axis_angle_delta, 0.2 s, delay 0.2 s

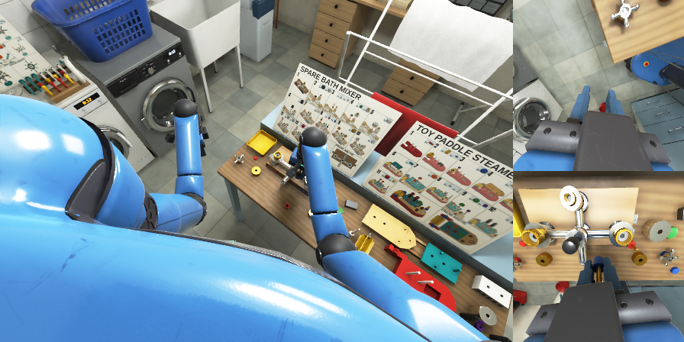R 505 21 135, 0 1 -100, -12 -99 -1, 21. L 458 429 131, 0 0 -100, -76 -65 0, 32. Base. Camera 90 26 868, 44 18 -88, 39 -92 0

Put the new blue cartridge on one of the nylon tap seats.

right position: 2.3 -5.8 -0.4; rotation: -0.99 -0.11 -0.10 0.3; gripper: 1.6
left position: 0.0 0.0 0.0
base: 0.0 0.0 0.0
